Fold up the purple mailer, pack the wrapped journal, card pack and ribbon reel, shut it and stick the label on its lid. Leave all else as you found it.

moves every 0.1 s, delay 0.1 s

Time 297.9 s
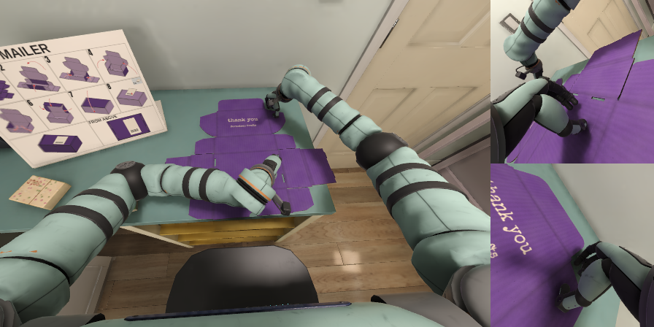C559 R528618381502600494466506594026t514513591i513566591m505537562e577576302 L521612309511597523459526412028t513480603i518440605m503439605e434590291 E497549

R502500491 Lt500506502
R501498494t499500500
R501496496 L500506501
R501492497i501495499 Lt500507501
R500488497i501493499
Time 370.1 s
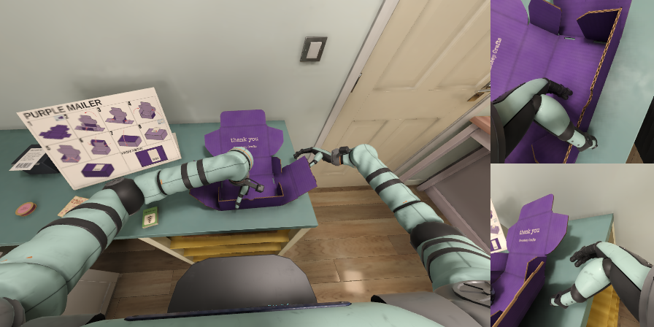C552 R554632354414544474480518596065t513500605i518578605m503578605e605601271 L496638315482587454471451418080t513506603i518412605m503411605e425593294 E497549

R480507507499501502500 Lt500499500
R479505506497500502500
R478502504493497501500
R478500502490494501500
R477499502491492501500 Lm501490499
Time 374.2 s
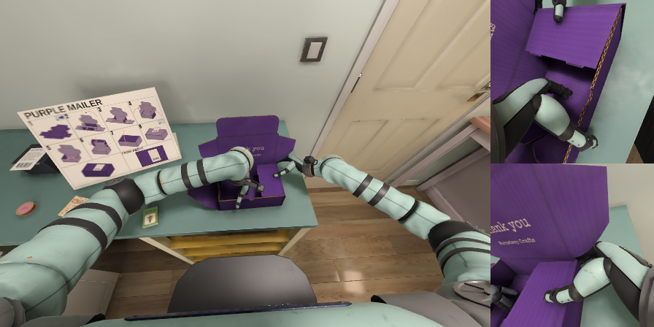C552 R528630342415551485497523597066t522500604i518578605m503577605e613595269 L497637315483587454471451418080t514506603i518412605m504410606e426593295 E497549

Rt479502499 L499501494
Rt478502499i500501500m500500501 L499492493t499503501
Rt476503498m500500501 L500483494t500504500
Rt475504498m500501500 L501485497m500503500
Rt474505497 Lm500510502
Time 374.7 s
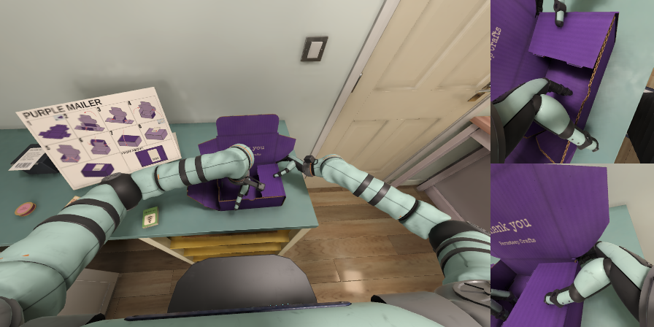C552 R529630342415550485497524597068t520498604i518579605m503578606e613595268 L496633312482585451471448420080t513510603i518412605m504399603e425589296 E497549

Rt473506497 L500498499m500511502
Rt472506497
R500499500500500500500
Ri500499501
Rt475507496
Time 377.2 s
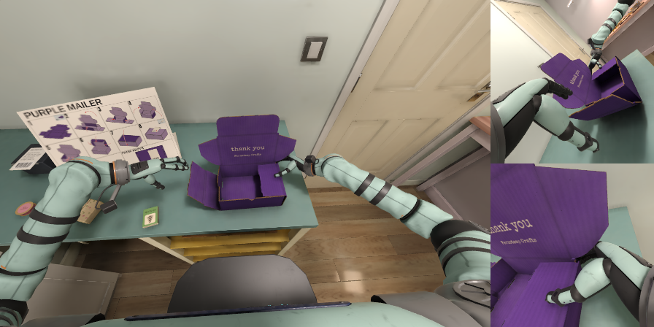C552 R529629342416551484496523597066t520500605i517578605m503579605e614594269 L442610320546585525425553459080t513510603i518412605m504410605e387607235 E497549

L486537507513505480500e538532489
Rt468506495 L499544503512499479500e546533489
L507541501509495481500
L507523499505496490500
hold
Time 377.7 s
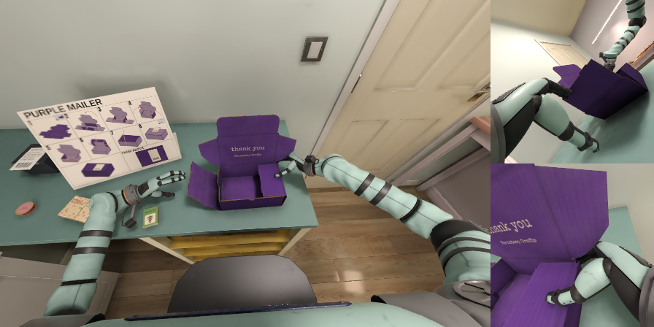C552 R529629342416551484496523597067t520500604i518579606m503579605e614594269 L441629322571558539449582472080t513510603i518412605m504410605e407621230 E497549

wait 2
Ri500500499
Rt468506496
hold
L501498499
hold
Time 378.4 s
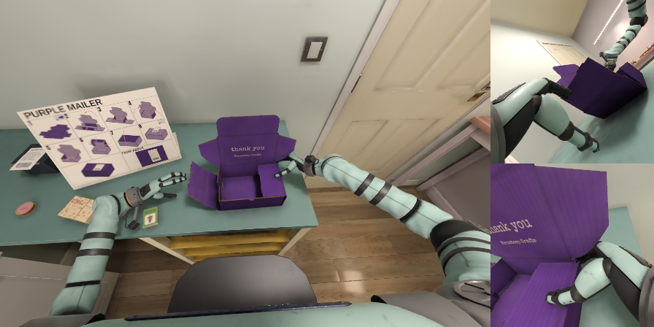C552 R529629342416551484496523597066t520500605i518579605m503579605e614594269 L441629322571559540449581472080t513510603i518412605m504410605e407621230 E497549

Rt468505495
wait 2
L515498502500500499500t499495501i500502500m500502500
Ri500500501 L530499504500499498500t499487502i500508501m500508500
L535500504t500483501i500512500m500512500
L535500503t500485500m500512500
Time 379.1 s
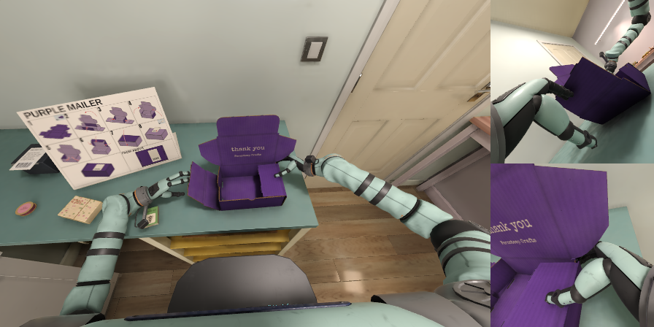C552 R529629342416551484496523597067t520499604i518579605m503579605e614594269 L451629324571557540450582472068t513500605i517421607m504417605e413624230 E497549

L536498504t500488500m500512500
L536496506t500488500i500505499m500512500
L534494507t500485500i500510500m500512500
L530493507t500487500i500513500m500512500
L526493506499501503500t500491500i500512500m500512500
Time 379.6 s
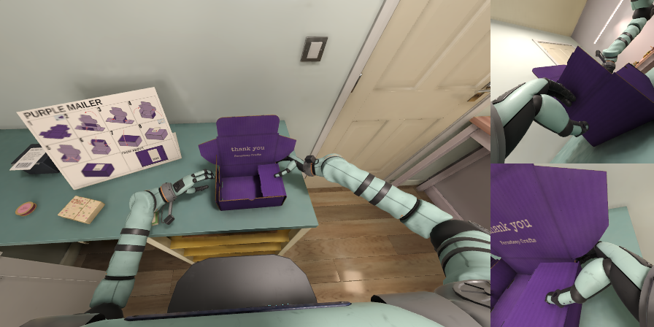C552 R529629342416551484496523597067t520499604i518579606m503579605e614594269 L470628327572557540450582472032t513480604i517434605m504435605e422626234 E497549

L522495505497503506500t500498500i500512500m500511500
Ri500499499 L520497504495505510500t500498500i501503501m499505500
L518498504493506513500i501503501m499504500
L514501502494505517500t501495498i500502499m500501499e487493522
Rt468507496 L511507502496504520500t502491498e489492520
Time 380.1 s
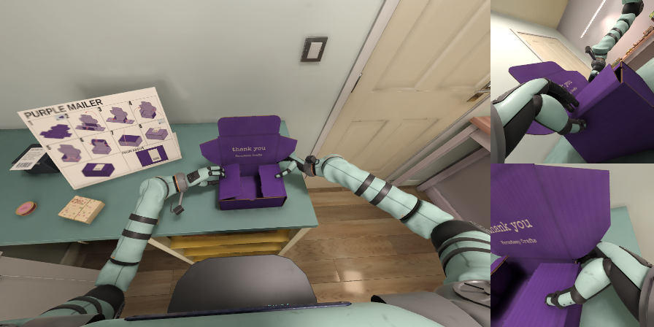C552 R530629342415551485496523597068t519498604i518578605m503579605e614594269 L478626329560574529432567470024t510481605i518444606m503445605e417624244 E497549

L509511502498504521500t504490498e490492520
Rt469507496 L508513501499504522500t503491499e494493518
Rt469508496i500500501 L508516501501504522500
L507519501501505522500
Rt478506496i500500501 L504516500501505519500i500502500
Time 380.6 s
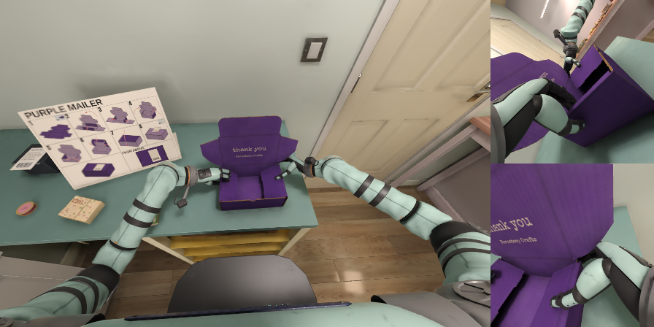C552 R529630342416551485496522597067t511499604i518579605m503579605e614595269 L480633329527593526409534476022t510479604i517445604m504443604e412619254 E497549

Rt479506496 L502515500501504515500t504491499
Rt480506497 L500513500499504511500t504490499i500503500m500502500
Rt481506497 L499511500498503508500t503490498i500504499m500503500
L498507500t503489498i500505499
Rt482507498 L497503500t502488497i500506498m500504499
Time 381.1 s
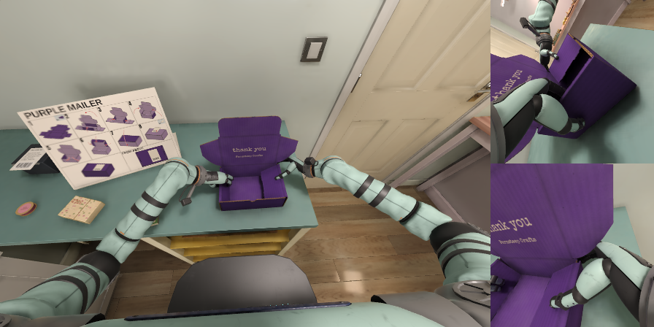C552 R529631342416552486497522598067t512499604i518579606m503579605e613595268 L479638329511596525403516481019t511477604i517445605m504444605e412617259 E497549

Rt483507498 L496503499i500507498m500505498
Ri500500499 L496503500500501501500t502488497i500508498m500506498
Rt483506498 L494506501500504501500t503488497
Rt484506498 L493508502499506500500t503487496i500510497m500507498
L493508502499504501500t502487496i500512496
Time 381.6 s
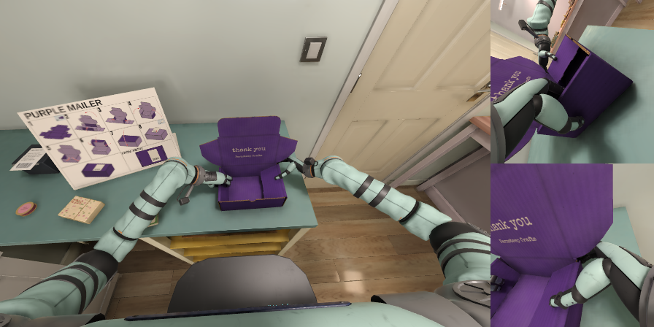C552 R529631342416552485496521598066t513500605i518579605m503579605e613595269 L478638330513596525402517486017t511474603i518444605m503443605e410616260 E497549

Rt484506498 Lt503485495i500511497
Rt484505498 L495507501499500501500t503485495i499512497
Lt503484495i499513497
R499504500503499499500t485505498 L496506501t502488496i500510497m500507498
L500502500499500501500t501496499i500504499m500503499
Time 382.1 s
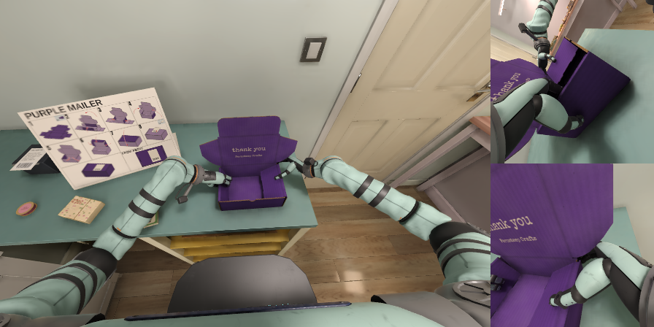C552 R529631342416552486496521598066t514500604i518579605m503579605e613595269 L478638330513596525402517488017t512472603i517443605m503442605e410616260 E497549

Rt485505498i500500501 L505498499499501502500t500501500i501500500m501500500
L507501499499501506500t500501500i500498500m500498500
L506505499499501509500t500500499i500497500m500497500e508499510
Rt486507499 L505508500498500511500t501499499i500497500m500497500
Ri500499500 L505508500498500511500t501499499i500496500m500496500
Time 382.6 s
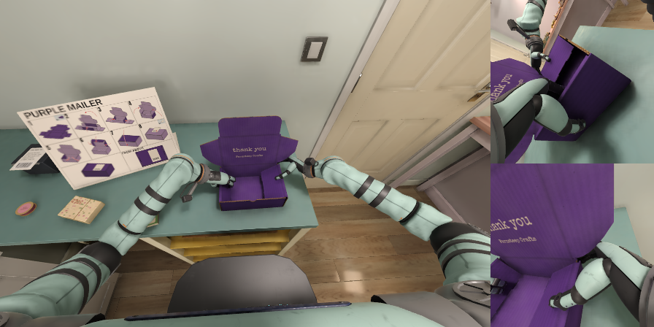C552 R529631342416552486497521598068t513499604i518579606m503579605e613595268 L480640329502597523401504489028t510481604i518440605m503440605e413615264 E497549

L502505500499500507500t502497499
Rt486507499 Lt502494499i500498500
Li500499500
L500501499t502492499
Rt486508499 Lt502499500i500499500m500502500
Lt502501501m500504500
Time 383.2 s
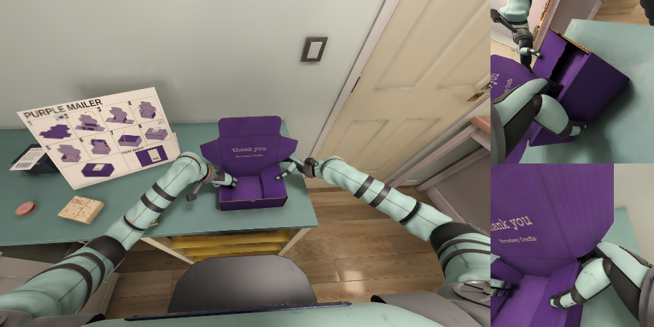C552 R529631341416552486496521598067t513499604i518578606m503579605e613595268 L481641329496597522401498489034t511483604i518436605m503437605e413614266 E497549

Ri500500499 L499501499t502495500i500503500m500501500
L499501499t503479495i500513498m500505499
Lt504466487i499522494m500509497
Ri500501500 Lt504463484i499522493m500511496
Rt487507499 Lt504464484i499519493m500510497
L500499499i500518494
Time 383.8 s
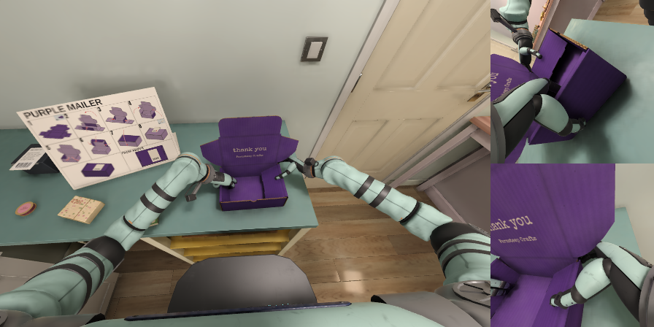C552 R530631341416552486497521598066t512500604i518579605m503579605e614595268 L480641329496597522401498489019t513477603i517445604m503445603e413614266 E497549

L500499499
R498503498t488506499 L500499499500500499500i500513495
L499498499500500497500t503469484i499513495m500506499
Ri500499501 L498498499500501495500t503470484i499513495m500506499
L498498499500500493500i499515494m501507498
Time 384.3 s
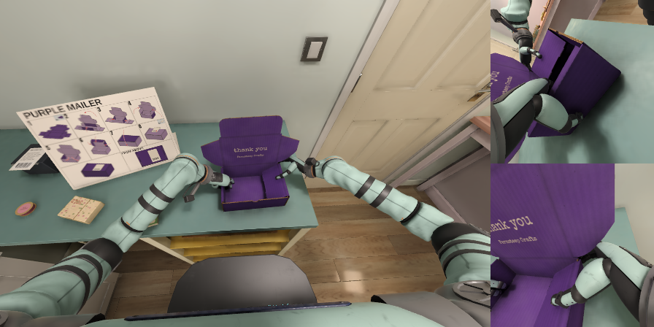C552 R530631341416552486496521598065t512502605i518579605m503579605e614595268 L479641329498597522401501489004t513468602i518452603m503451602e411614264 E497549

Rt489504499 L497498499501500492500i499516493m501508497
L497498499501500491500t502471484m501509496
Rt489503499 L497498499501500491500
L497498499501500492500
Ri501499500 L497498499501500494500
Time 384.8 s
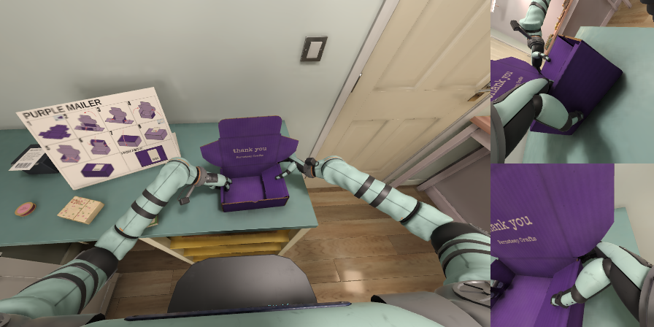C552 R529631341416552486496521598065t512501605i517579606m503579605e613595268 L478641328513596524402516489003t515467602i525452604m505451603e410617258 E497549

Rt490503499 L498497500500500496500
Lt501472484i492516492m500511495
L499498499500501500500
Rt490502499i500500499
hold
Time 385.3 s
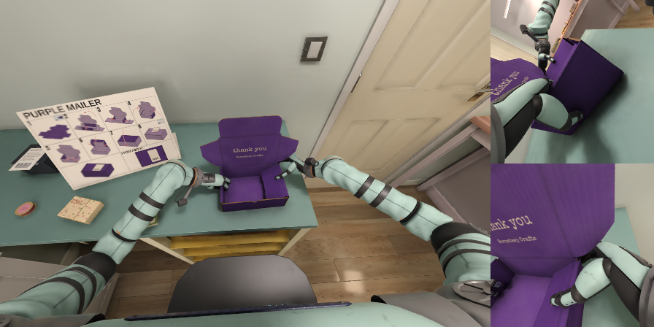C552 R529631341416552486496521598065t513501605i518578606m503579605e613595268 L478641328517595524403520489003t514467602i524452604m505450604e410617257 E497549

L500500500t500479490i493513494m499509496
L499507501500500502500t500492497i497504498m499503498
L498513501500500504500t500501500i501500500m500499500
Rt490501499i499501500 L498513501t501502500i504499500m501499500
Lt501503500i502499500m501499500
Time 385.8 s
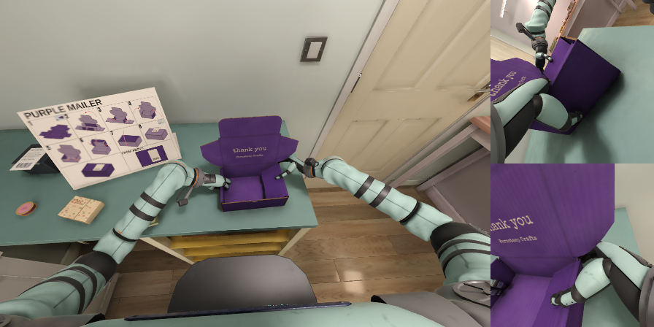C552 R529631342416552486496521598064t513502605i518578605m503579605e613595269 L477643329515596525402518489006t513468602i522450604m505449604e410617259 E497549

Ri499500501 L498509501t501502500i502498500m501498500
Rt489499499i500500501 Lt500506501i500496500m500496500
L497510501501500502500
Rt489499499 L497511502501500503500m499498500e505504496
L497512502501500503500i497499501m499500501
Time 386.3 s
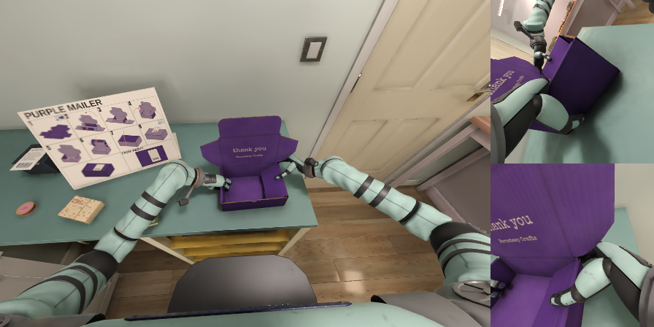C552 R529631342416552486496521598066t513501605i517579606m503579605e613595269 L477643329514596525402517489016t514474603i524446604m506445604e410617259 E497549

Rt490499498i501499500 L498514501t499502501i497499501m498500501
L498515501t499502501i496499501
Lt499502501i497499500
Li497499500
L498515502m500499500
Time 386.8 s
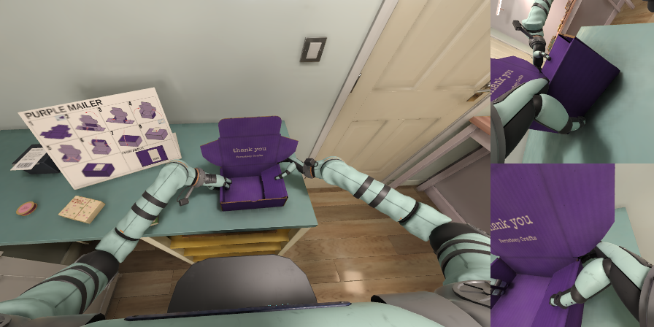C552 R529631342416552486496520598066t513500604i518578606m503579605e613595269 L477643330513596524402517489020t513477604i519444605m504444605e411617259 E497549

Li499500500
hold
R500502501501498499500t489499499 L498515501t500503500i500497500m500497500
R507499504494498500500 L499510500t500508500i500492500m500492500
R516496507487498500500 L501506499500499501500t500509500i500491500m500491500
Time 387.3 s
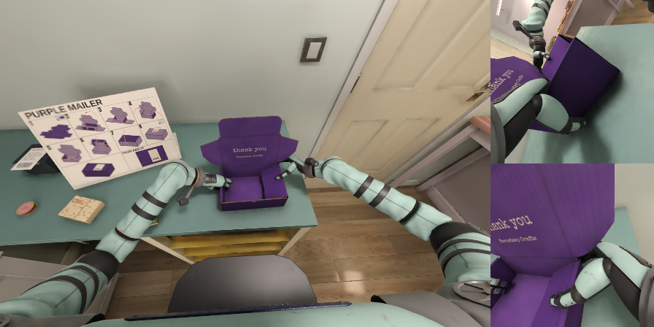C552 R530631342416551483495525597067t513499604i518578606m503579605e614594270 L477643329513596524402516489026t513480605i518441605m504441605e411617259 E497549

R526491509485497500500 L502506500t500507500
R533488507487495499500
R538484503492494497500t496504500
R538482500497494495500t504502501
R524488499t508501501
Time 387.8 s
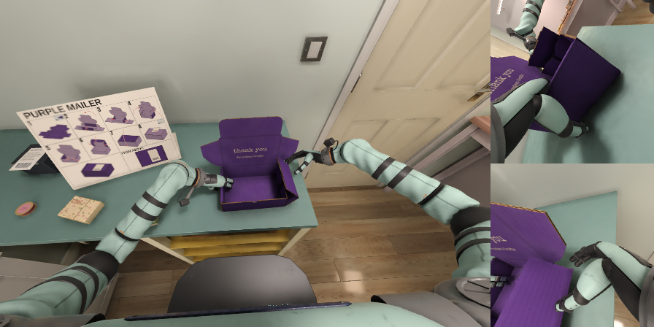C552 R548624344420549466490544589066t504500604i518578606m503579605e619582272 L478643329514596524402517488039t513486605i518435605m504434605e411617258 E497549

Rt508500501
hold
Rt503500500
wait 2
R501499499
R502500499
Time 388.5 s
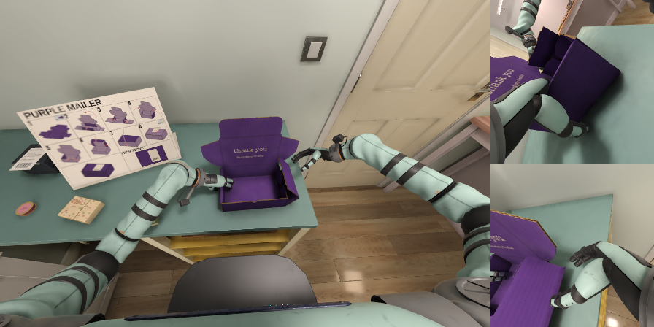C552 R550623344420550466490544589066t512500604i518578606m503579605e620581272 L478643329514596524402517488039t513486605i518435605m504434605e411617258 E497549

hold
hold
hold
R502498496511494500500t500495500i500506500m500506500
R504497493523489500500t500490499i499508500m500511500
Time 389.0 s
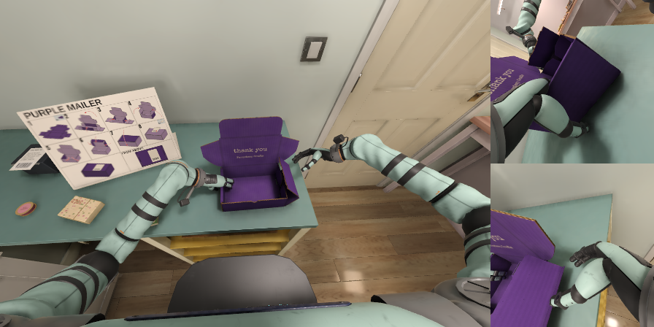C552 R551623343422552466486538591068t512499604i518580606m503580605e620582270 L478643329514596524402517488039t513486605i518435605m504434605e411617258 E497549

R506497492527487501500i500509499
R506497492526487501500
R506498492526487501500
R505498492526486502500
R505498492526487502500i500501500
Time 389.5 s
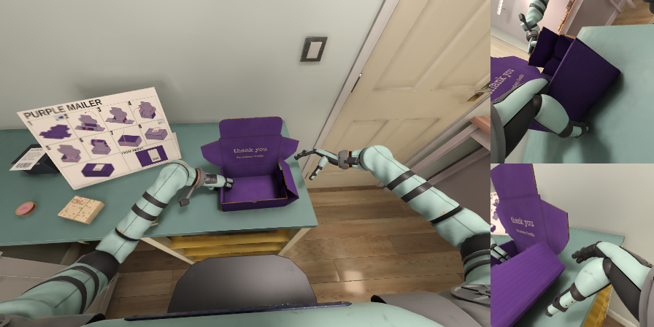C552 R555623339428566478462489592081t512490603i518589604m503589605e619593259 L478643329514596524402517488039t513486605i518435605m504434605e411617258 E497549

R506498492527487501500
R504499491527487501500
R502501491527489501500
R498504491528491502500
R494506491528493503500
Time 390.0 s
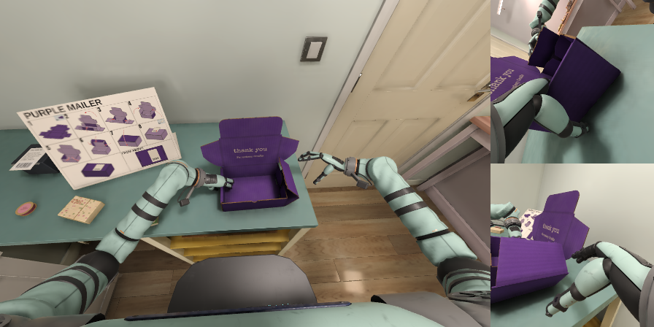C552 R557624335429570499446446564081t512490603i518588605m503589605e611606251 L478643329514596524402517488039t513486605i518435605m504434605e411617258 E497549

R492507492529494504500
R492507492529494504500
R493508491528494503500
R493508492526495503500
R495504496516497502500
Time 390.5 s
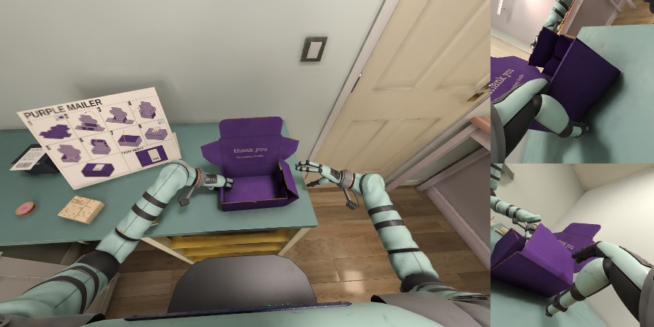C552 R553628331423558527446418520081t512490603i518588605m503589605e597617246 L478643329514596524402517488039t513486605i518435605m504434605e411617258 E497549

hold
R500499500501499500500
hold
hold
R488498502498501500500t500502501i500497501m500497500
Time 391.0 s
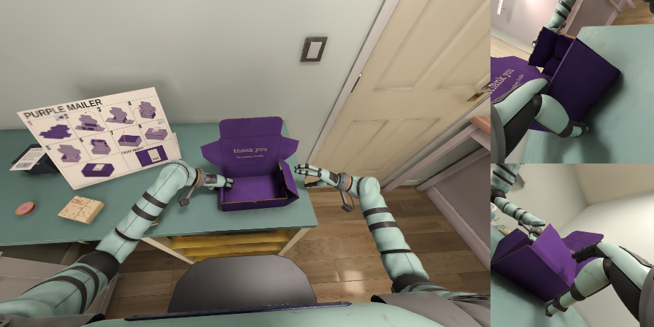C552 R552628331422556528446417515081t512490603i518588605m503589605e596618246 L478643329514596524402517488039t513486605i518435605m504434605e411617258 E497549

R476498504496501501500t500508501i500491501m500492500
R473497503t500511501i500488501m500488500
R476497502499500500500t500512501m500488500
R479496502499500499500m500488500
R482495501499499498500t500506499i500495499m500488500
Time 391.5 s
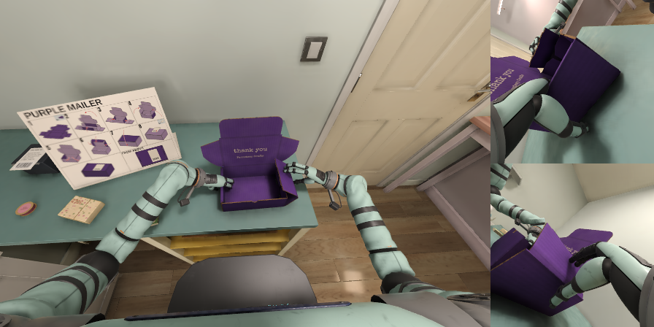C552 R539627333422557527446418519060t513503606i518575606m503575605e591620248 L478643329514596524402517488039t513486605i518435605m504434605e411617258 E497549

R484494501499498495500t500503498i500492499m500488500
R485495501498497492500t500497499i500491499m500495500
R487497501497496490500t500494500i500491500m500495500
R488499500496495488500t500507500i500499500m500499499
R491502500498495484500
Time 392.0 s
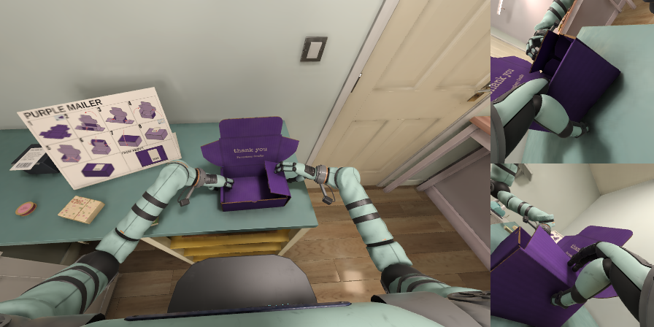C552 R532626333431570519433429519051t512501605i518565605m504564605e594618253 L478643329514596524402517488039t513486605i518435605m504434605e411617258 E497549

R494505500500496480500t501511500i500501500m500499500
R495508500502496479500t501508500i500498500m500498500
R496509499504496479500t500506500i500497500m500496500
R496511499505496479500t500506500i500496500m500495500
R497512499506496480500t500505499i500496499m500494499
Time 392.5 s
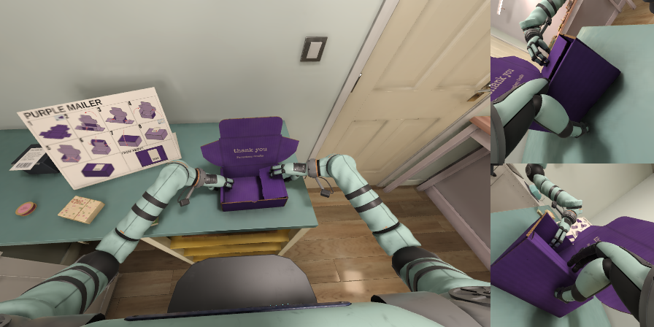C552 R530632333462591519409460510039t512512605i518564605m503562605e600611261 L478643329514596524402517488039t513486605i518435605m504434605e411617258 E497549

R499512500505496483500t501506499i500496499
R499512500503496485500i500496500m500495500
R500511500502495485500t501504500
R500510500501494485500t501505500i500497500m500495500
R500510501500494485500t500507499i500496499m500495499
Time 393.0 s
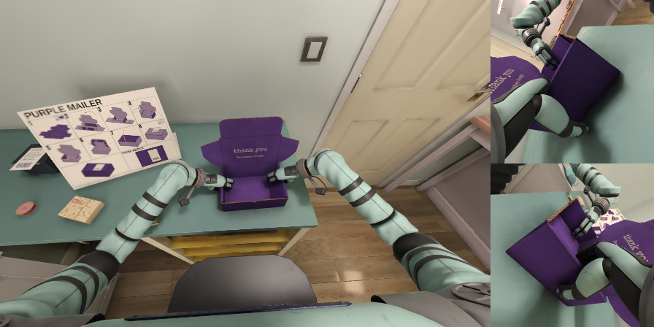C552 R531639333490597523401490499029t513517604i518559605m503558605e601607268 L478643329514596524402517488039t513486605i518435605m504434605e411617258 E497549

R499509501500495487500t500503500i500498500m500496500
R499505500500498493500t500501500
R500502500m500497500
hold
hold
Rt500503499i500498499m501496499
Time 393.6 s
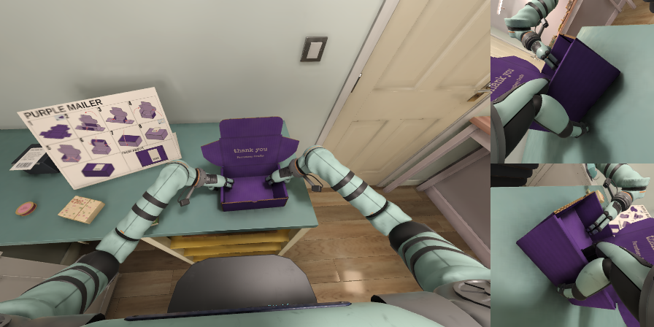C552 R531641333500597522400502494027t513518604i518558605m503556605e600606273 L478643329514596524402517488039t513486605i518435605m504434605e411617258 E497549

Rt501514497i499491498m501492498
Rt501516497
R502501500t501516496i499490497m500491497
R504501500t501517496i500490497m500490497
R504500500t501517496i500489497
R505500500500500501500t501517496i500489497m501489497
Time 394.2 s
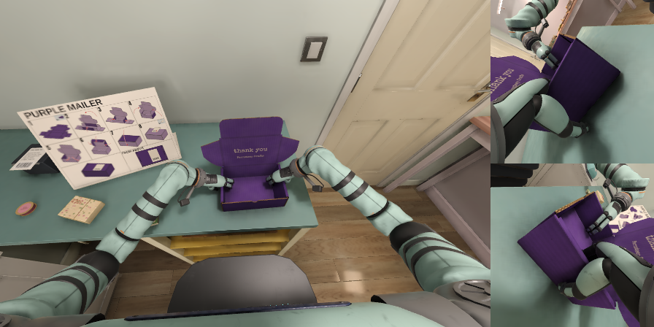C552 R531641333500597522400501494022t512521604i518556605m503556605e600605272 L478643329514596524402517488039t513486605i518435605m504434605e411617258 E497549

R506500500499500504500t501517495i500488496m501489496e500504493
R507500501499500506500
R507500501500500508500t501518494i499486495m500487495
R507499500499501509500i499485495
R505498500499501509500t501516495i499485495m500487495
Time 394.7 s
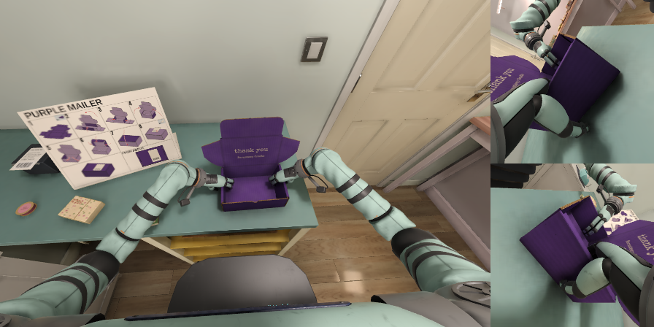C552 R533641333489597521401490494014t513527603i517553604m504554605e601608268 L478643329513596524402517488039t513486605i518435605m504434605e411617258 E497549

R503498500500500509500t502517494i499483494m500485494
R502498500500500507500t502517494m501485494
Rt502518493i500487495
Rt502520492i500488495m501488495
R500498500500500501500t502521491i500486494m499487494
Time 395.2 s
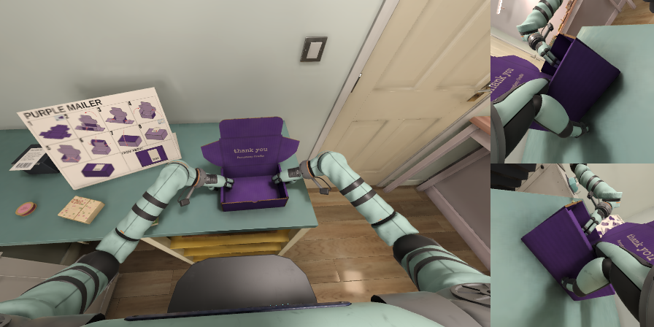C552 R534641333480596521402481494004t513530602i518546603m505547604e601609266 L478643329514596524402517488039t513486605i518435605m504434605e411617258 E497549

Rt502517494i499489496m499488495
Rt502519492i500488495m501488494
R500500500t502516494i499490496m503489495
R501507501500501498500t501506498i500497498m500497498
R501513501500501496500t499500500i500501500m498501500
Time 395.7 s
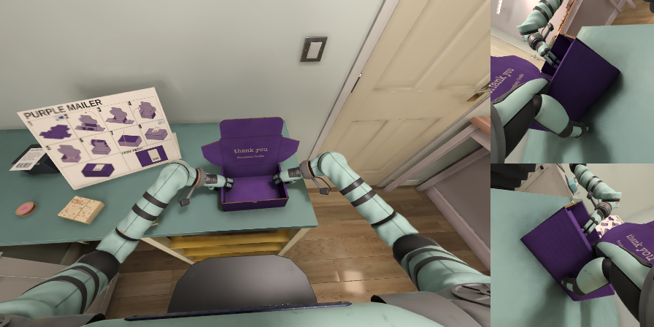C552 R534642333480596521402481494004t512530603i517546604m502547605e600609266 L478643329513596524402517488039t513486605i518435605m504434605e411617258 E497549

R501513502500500496500t500498500i500501500m499501500
R501510502t500498500i500501500m499501500 L499506500
Rt500498500i500502500m499502500
Rt500496500i500503500m499503499
R501509502501500499500t500497500i500503500m499503499
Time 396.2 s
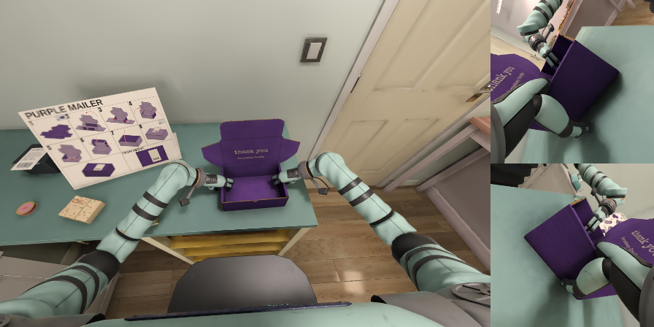C552 R534643334483596521402484494011t511527603i518550604m500550605e600609267 L478643329513596523402516488039t513486605i518435605m504434605e411617259 E497549

R501511502502500498500m500504499
R502512502502500498500t501499501i500503501m502505501
R502514502t501498501i500503501
R501515502i500504501m502502501
Rt501499501m502501500
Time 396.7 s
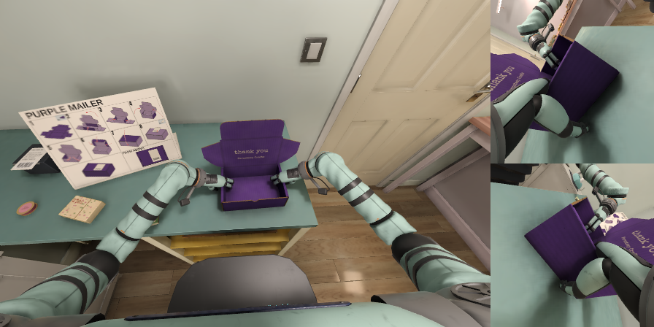C552 R534643334484596522401485494019t512524604i518554605m502556605e600609268 L478643330513596523402516488039t513486605i518435605m504434605e412617260 E497549

hold
Rt500499501
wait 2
R501510502501500499500t500494500i500506500m500506500
R501506501500500500500t500491500i500510500m500509500
R501505501500500500500
hold
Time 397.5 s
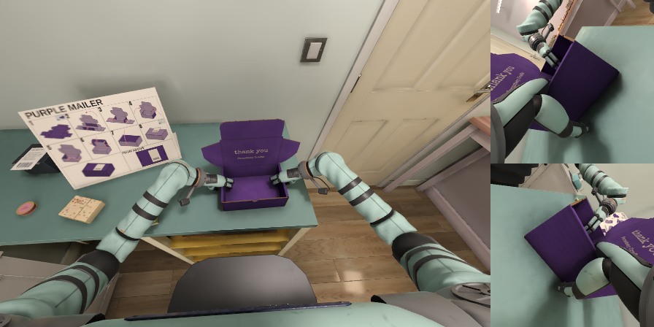C552 R534643334483596521401484495033t512517605i518562605m503563605e601608267 L478643329513596523402516488039t513486605i518435605m504434605e411617259 E497549

hold
hold
R503495501501500498500t500498500i500501500m500502500
R504484501500500497500t500493500i500507500m500507500
R500474500497499498500t500487500i500512500m500512500
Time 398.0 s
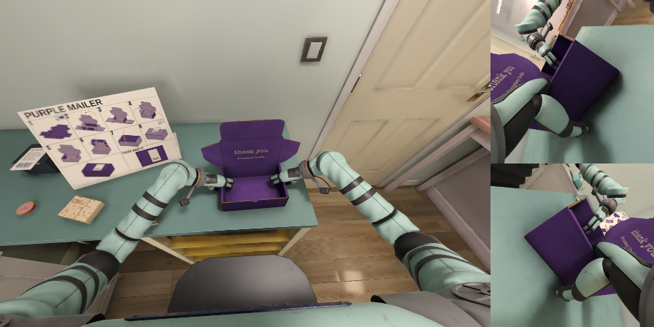C552 R535640333486597521401487495043t512512605i518567605m503567605e602606268 L478643329513596524402516488039t513486605i518435605m504434605e411617258 E497549

R497467498495499498500t500483500i500516500m500516500
R495463497494499498500t501482498i500515500m500518500
R497460497493501500500i500510500e508481516
R507458495494510504500i500507499e515484501
R516457493495520507500e524484486
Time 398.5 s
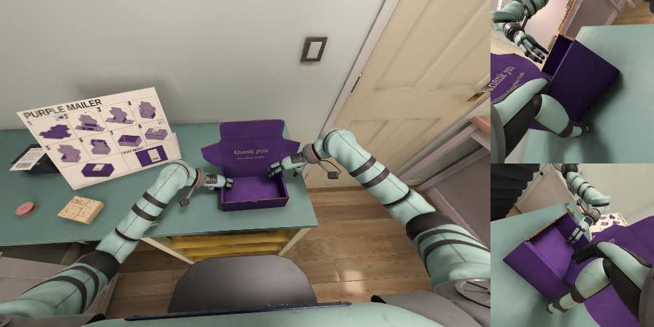C552 R535619331486598511401486502081t513491603i518587605m503589605e609596274 L478643328513596524402517488039t513486605i518435605m504434605e411617258 E497549

R520456491495524509500m500501500e526483479
R520457492495524509500e524484478
R516463498499523511500
R510470505503523512500
R504477511507522512500
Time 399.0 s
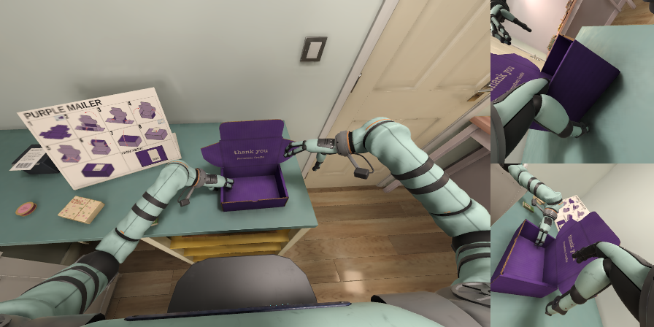C552 R544598330473595516416469544081t513490603i518589604m503589605e619590263 L478643329513596524402517488039t513486605i518435605m504434605e411617258 E497549

R501482515510520513500
R500484517512520514500
R499485517512520513500e476536488
R496485517511521512500e466539493
R490486518511522511500e455539501
